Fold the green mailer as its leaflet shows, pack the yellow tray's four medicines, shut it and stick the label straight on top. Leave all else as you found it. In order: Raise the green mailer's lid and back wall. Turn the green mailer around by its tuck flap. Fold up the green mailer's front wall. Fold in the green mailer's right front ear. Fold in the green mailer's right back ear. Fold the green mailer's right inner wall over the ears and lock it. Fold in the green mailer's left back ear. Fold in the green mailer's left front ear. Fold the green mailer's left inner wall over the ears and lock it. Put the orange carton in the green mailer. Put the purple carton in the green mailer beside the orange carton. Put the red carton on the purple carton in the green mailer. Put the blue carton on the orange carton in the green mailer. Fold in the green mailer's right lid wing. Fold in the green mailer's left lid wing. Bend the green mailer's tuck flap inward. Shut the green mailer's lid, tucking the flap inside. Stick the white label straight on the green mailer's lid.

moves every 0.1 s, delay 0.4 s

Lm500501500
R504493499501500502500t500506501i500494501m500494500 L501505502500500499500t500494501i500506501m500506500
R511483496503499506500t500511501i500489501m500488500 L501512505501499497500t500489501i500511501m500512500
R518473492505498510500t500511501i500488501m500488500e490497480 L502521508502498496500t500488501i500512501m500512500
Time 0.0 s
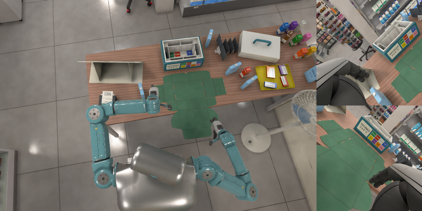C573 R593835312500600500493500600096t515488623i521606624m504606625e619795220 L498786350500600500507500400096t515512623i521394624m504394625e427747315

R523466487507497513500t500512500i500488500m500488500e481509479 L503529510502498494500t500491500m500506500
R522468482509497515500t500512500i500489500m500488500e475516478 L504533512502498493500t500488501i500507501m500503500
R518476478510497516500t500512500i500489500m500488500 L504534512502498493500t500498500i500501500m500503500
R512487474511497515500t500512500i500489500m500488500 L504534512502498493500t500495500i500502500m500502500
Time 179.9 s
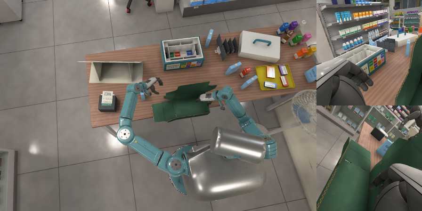C573 R581845362500600500402500521047t515505624i515589625m506544574e650831317 L505819379554583486469504405049t515485624i521421625m504421625e460777293

R493500500500507500500 L516551512500488500500e516522511
R493500500500506500500e498500501 L516549510500489500500e518523511
R495500500500505500500e502498503 L513541508500491500500e517520509
R496501500500504500500e504498503 L510531506500494500500e514515507
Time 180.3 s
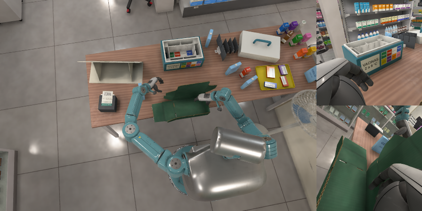C573 R578845362500600500405500530047t515505624i515589625m506544574e648832316 L509839390559581495489502401049t515485624i521421625m504421625e466784299

R498508500 L506517503500497500500
R499516500
R500525500
R500531500
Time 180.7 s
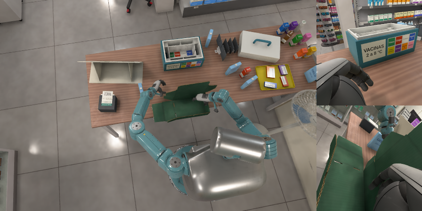C573 R576845362500600500408500539047t515505624i515589625m506544574e647832316 L515859394559580504505501400049t515485624i521421625m504421625e473793304

R501534500
R501534500
R500528500
R500522500
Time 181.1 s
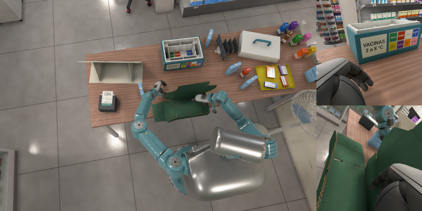C573 R575851362500600500408500540047t515505624i515589625m506544574e648833314 L517863395559580506508501400049t515485624i521421625m504421625e475796305

R500516500
R500513500
R500510500
R500508500
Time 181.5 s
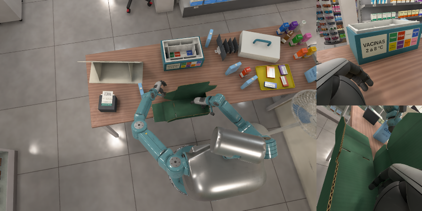C573 R575865362500600500408500540047t515505624i515589625m506544574e650836309 L517863395559580506508501400049t515485624i521421625m504421625e475796305

R500510500
R501512499
R502514499i500502501
R502517499
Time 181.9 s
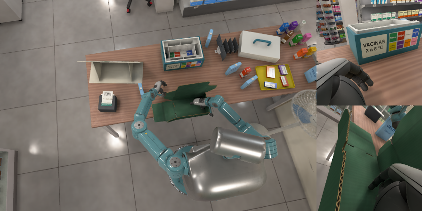C573 R575870362500600500408500540047t515504624i515589625m506544574e650836308 L517863395559580506508501400049t515485624i521421625m504421625e475796305

R502518499t500503501i500503501
R503520499i500505500 L500501501500500499500
Rt500505501i500506500 L500503498500500496500
Rt500506501 L499504493501500492500
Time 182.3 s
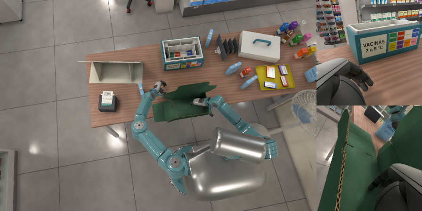C573 R575870362499600501408499540048t515502624i515587625m506544574e650836308 L517863395559580506508501400049t515485624i521421625m504421625e475796305

Rt499507500i499508499 L499505487502500487500
L500505483502500483500
Rt500506501i500501500 L499505482502500481500
Rt500510501i500496500m500500498 L500505482503500481500
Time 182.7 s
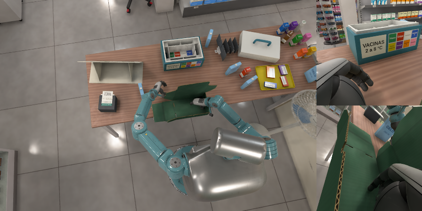C573 R574870362499600501408498540049t515501624i515585626m506544574e649836308 L517863394561579506508501400049t515485624i521421625m504421625e475797304

Rm500500497 L500506482503501482500t500501500
Rt500508500i500498500m500500497 L502505481502501484500
Rt500508500i500500501m500500497 L505503480501502489500e503518479
Rt500507501i500501501m500500497 L509502479501503495500e499513479
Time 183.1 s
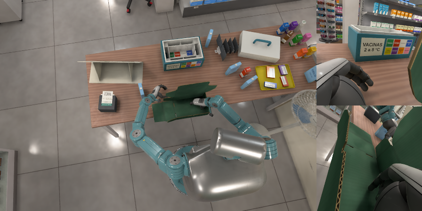C573 R574870362499600501408499540048t515502624i515586625m506544574e650836308 L518864387577563508508502400049t515485624i521421625m504421625e474808294

Rt500507501m500500499 L514501482500503499500e496507483
Rt500506501i500502500 L518501485500504500500e496502488
Rm500500502 L522501490500504500500t500503500
Ri500503500 L523501494499503500500
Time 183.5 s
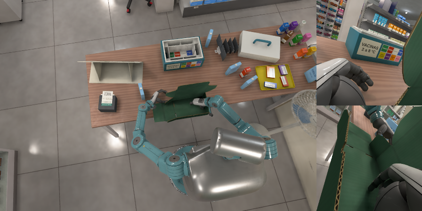C573 R574870362499600501408498540049t515500624i515585625m506544571e649836308 L519865378589544508507504400049t515485624i521421625m504421625e475818285

Rt500505501m500500502 L520501499499502500500t501503500
L515501501500502501500
Rm500500501 L508501502
Rm500500501
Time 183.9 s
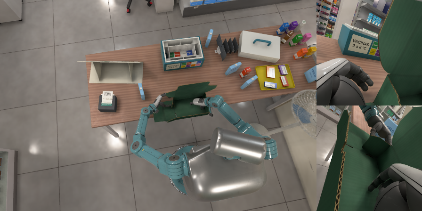C573 R574870362499600501408498540049t515500624i515585625m506544570e649836308 L526865371590544504502505400048t515485624i521421625m504421625e474819280

L500501502
R504520498 Lt501500500
hold
Rt500505500 Lt501499500
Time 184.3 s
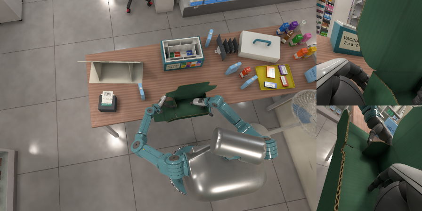C573 R574870362499600501408499540049t515501624i515585625m506544572e649836308 L532865370589545502499505400051t515487624i521421625m504421625e475820281

L500501503
L500501504
Lt501498500
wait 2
L502501502500499499500t500494500i500505500m500505500
L504501503500498499500t500488500i500511500m500511500
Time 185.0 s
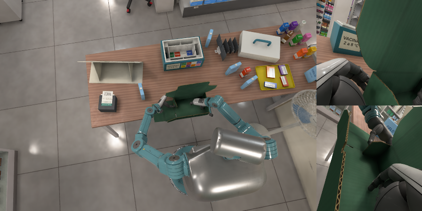C573 R574870362499600501408498540049t515501624i515585625m506544572e649836308 L532864371589545502499505400051t515487624i521421625m504421625e475820281

L506502504500497500500t500488500i500512500m500511500
L507502504501496500500t500489500i500498500m500512500
L510502503501495499500t500496500i500499500m500501500
L511502503501495499500t500496499i500505499m500500499
L511502503500496499500t501490497i500511498m500502498
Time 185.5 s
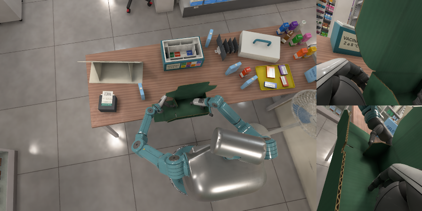C573 R574870362499600501408498540049t515501624i515586625m506544572e649836308 L533864371590544503501505400042t515483624i521425625m504426625e475820281

L510502503500496499500t502488496i500512497m500505498
L509503503501497499500m500504499
L508502502501498500500t501490497i500510498m500505499
L506502501500499500500t501493499i500510499m500505500
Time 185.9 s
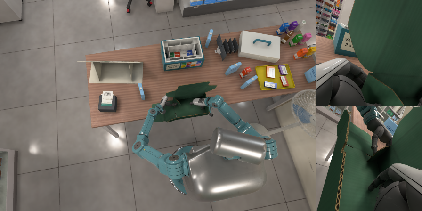C573 R574870362499600501408498540049t515501624i515586625m506544572e649836308 L536864372590543510508506401030t515475624i521428625m504431625e477822280

Lm500505499
Lt500496500i500510498m500505499
Lt500495499i500511497m500506499
Lt500494499
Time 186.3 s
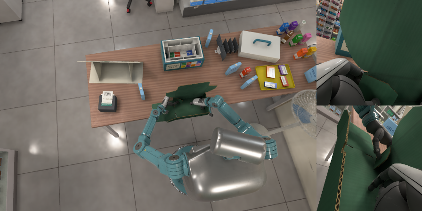C573 R574870362499600501408498540049t515501624i515585625m506544572e650836308 L539865374589543515513508401014t516465621i521436623m504436623e478824279

Lm501506499
Li499510497
Lt500497499
Lm500504498
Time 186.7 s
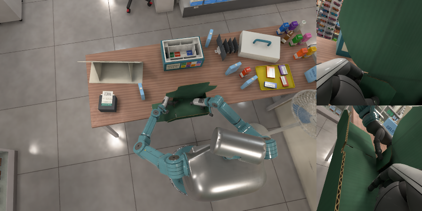C573 R574870362499600501408498540049t515500624i515585625m506544572e650836308 L539865374589543516514508401008t516462622i521439624m504439624e478824279

hold
hold
hold
Lt499498499
hold
Lm500504498
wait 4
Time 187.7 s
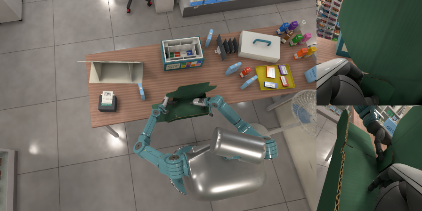C573 R574870362498600501408498540049t515500624i515585626m506544572e650836308 L539864374589543516514508401004t515460622i520441624m504441623e478824279

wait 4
L503502497499502500500t500499499i500506498
L501502496499504500500t500499500i500502500m500501500
L498502496499505500500t500501500i500499500m500499500
L495502496498506500500t500501500i500499500m500498500
L492502497498506501500t500502500i500499499m500499499
L489501497498506501500t500502500i500500499m500500499
L485501497498505501500t500508500i500497499m500496499
L482501497499504501500t500518502i500489500m500488500
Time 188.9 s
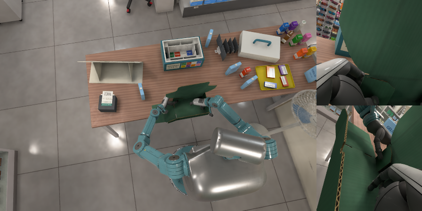C573 R574870362498600501408498540049t515500624i516585626m506544572e650836308 L538864373589543513511507401007t515461622i521439625m504440624e478823279

L478501498t500523502i500484500m500483500
L475500500499500500500t500515501m500487500e492494498
L470497501t500507500i500496500m500495500e490492498
L468494502t500501500m500501500e490491498
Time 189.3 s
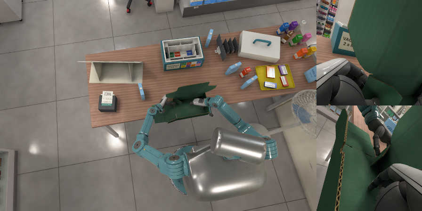C573 R574870362498600501408498540049t515501624i516586625m506544572e650836308 L535864372590544505503505400017t515466622i521433625m504434625e476821281

L472493502500499500500m500502501e493493499
L479495502e495495499
L488499502e497497500
hold
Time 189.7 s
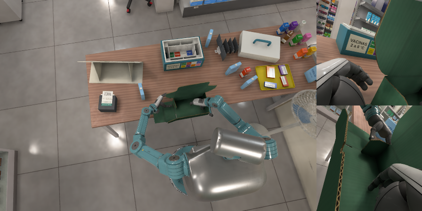C573 R574870362499600501408498540049t515501624i515586625m506544572e649836308 L524863370590544503502504400052t515486624i521418625m504419625e473819280

L500501502
hold
L499502499500500499500
L493502488500498497500
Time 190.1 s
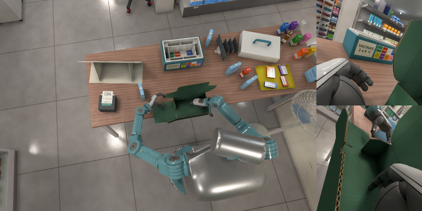C573 R574870362499600501408498540049t515501624i515586625m506544572e650836308 L515861371590544504502505400050t515486624i521420625m504421625e470816279

L485502474499496495500e492506467
L479502461499494493500e493510452
L476503454499493492500e498511445
L475503452499493491500e503510443
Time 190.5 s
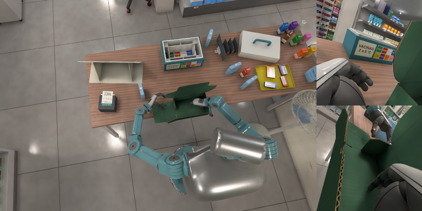C573 R574870362498600501408498540049t515501624i515586626m506544572e650836308 L515861370590544504502505400050t515486624i521420625m504421625e470816279

L476503451500493491500e508509445
L478504450499492491500e512507446
L481504449499492491500e518506447
L488506448499492492500e523504447
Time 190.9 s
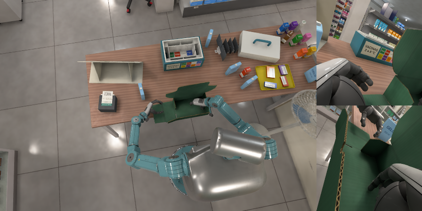C573 R574870362498600501408498540049t515501624i516586626m506544572e650836308 L507861355593536511511503401050t515486624i521420625m504421625e467819260

L499507450498492494500
L521506464498496502500
L540504481498501510500
L546500493499505514500
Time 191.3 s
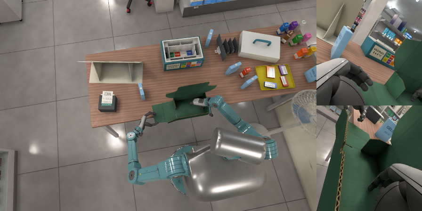C573 R574870362498600501408498540049t515501624i515586626m506544572e650836308 L497861334594524522523500403050t515486624i521420625m504421625e472822237

L543498498499506516500e486484495
L536497500499507515500e479482503
L529497500500506512500e480484508
L522501502
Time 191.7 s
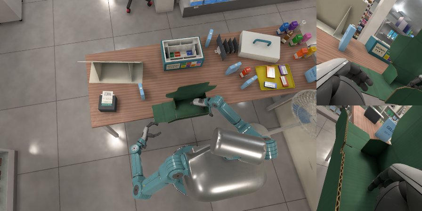C573 R574870362499600501408498540049t515501624i515586625m506544572e650836308 L505863318592528528529499404050t515486624i521420625m504421625e478820219

L517506505500501502500
L513507512
L508507518
L502504523
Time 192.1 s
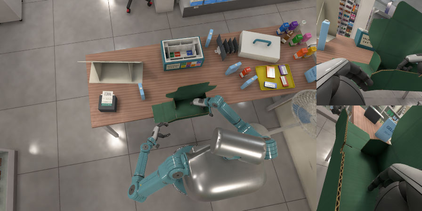C573 R574870362499600501408498540049t515501624i516586626m506544572e650836308 L520862316586547520520504402050t515486624i521420625m504421625e472813219

L499502525499499500500m500499500
L499500526500497500500
L502500525500496500500
L507500524500496500500
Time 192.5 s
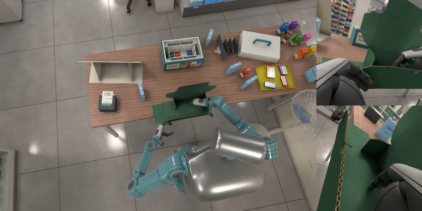C573 R574870362499600501408498540049t515501624i515586625m506544572e649836308 L526865320585549519519505402050t515486624i521420625m504421625e471816225

L512500522499497501500i500500501
L517500519499497500500
L517500515500497500500i501497501
L517502509500498500500
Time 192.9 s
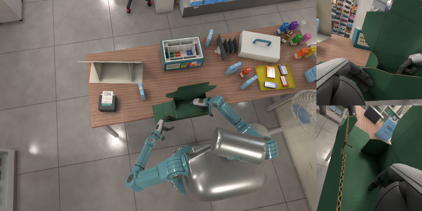C573 R574870362499600501408498540049t515501624i515586625m506544572e650836308 L527865330585548522522505403050t515486624i521421625m504421625e468817234

L514502505499498501500
L508502503
hold
hold
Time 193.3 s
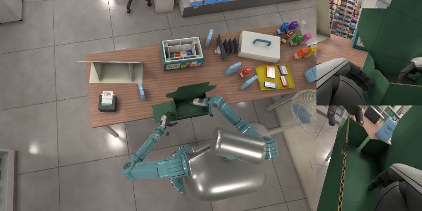C573 R574870362499600501408498540049t515501624i515586626m506544572e650836308 L533864338584548526527505404050t515486624i521422626m504420625e462813250

hold
L502501502500502500500t500494501i500506500m500506500
L505502502500503500500t500489501i500512500m500511500
L507502502501504500500t500488500i500513500m500512500
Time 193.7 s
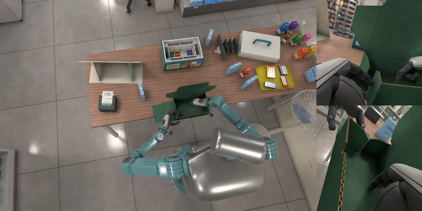C573 R574870362499600501408498540049t515501624i515586625m506544572e649836308 L537864339583549527529504404051t515486624i521420626m504420625e461812255

L508502502501505500500t500488500i500510500m500513500
L509502502500506500500t500499499i500503499m500500499
L508501503500505500500t500497498i499505498m500498499
L509501502501505499500
L509502502501505499500t500494499i500505499m500503500
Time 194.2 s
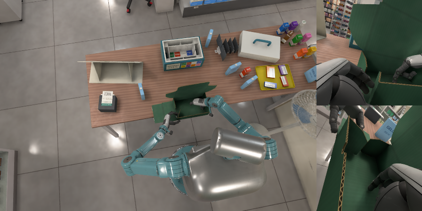C573 R574870362499600501408498540049t515501624i515586625m506544572e650836308 L538864339583549525526505403033t515477625i521428626m504430626e462813256

L507502502501505500500
L505501503i500503500
L503501502500502500500t501497500i500503500
L501501502t501496499i500503499m500502499
